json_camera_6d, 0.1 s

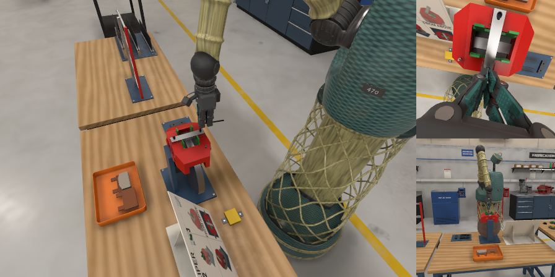R -11 -62 855, -1 68 73, -29 -70 65, 4. Base. Camera 944, 1 -69 -72
{"arm": {"position": [-0.011, -0.062, 0.855], "rotation": [-0.956, 0.209, -0.204, -0.292, -0.701, 0.651], "gripper": 0.004}, "base": [0.000, 0.000, 0.000]}

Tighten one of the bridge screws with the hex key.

{"arm": {"position": [-0.011, -0.055, 0.849], "rotation": [-0.985, -0.131, 0.116, 0.175, -0.712, 0.680], "gripper": 0.000}, "base": [0.000, 0.000, 0.000]}
